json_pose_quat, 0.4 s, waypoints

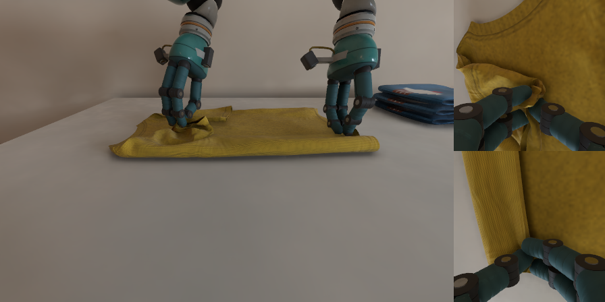R 497 -214 826, -38 0 -93, 93 0 -38, 0, tips 0 -6 144, 12 1 144, -12 7 147. L 524 90 833, -43 20 -88, 80 -37 -47, 0, tips 0 7 145, 12 -6 147, -12 -5 147. Base. Head 0 29. Camera 188 0 945, 88 0 -48, 0 -100 0
{"right": {"position": [0.497, -0.214, 0.826], "rotation": [0.137, -0.696, -0.692, 0.135], "gripper": 0.000, "thumb": [0.000, -0.006, 0.144], "index": [0.012, 0.001, 0.144], "middle": [-0.012, 0.007, 0.147]}, "left": {"position": [0.524, 0.090, 0.833], "rotation": [0.205, -0.818, -0.522, 0.130], "gripper": 0.000, "thumb": [0.000, 0.007, 0.145], "index": [0.012, -0.006, 0.147], "middle": [-0.012, -0.005, 0.147]}, "base": [0.000, 0.000, 0.000], "head": [0.000, 0.498]}

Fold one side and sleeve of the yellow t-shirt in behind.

{"right": {"position": [0.498, -0.214, 0.826], "gripper": 0.015, "thumb": [0.000, -0.017, 0.146], "index": [0.012, 0.015, 0.146], "middle": [-0.012, 0.016, 0.146]}, "left": {"gripper": 0.018, "thumb": [0.000, 0.018, 0.146], "index": [0.012, -0.016, 0.147], "middle": [-0.012, -0.018, 0.147]}}
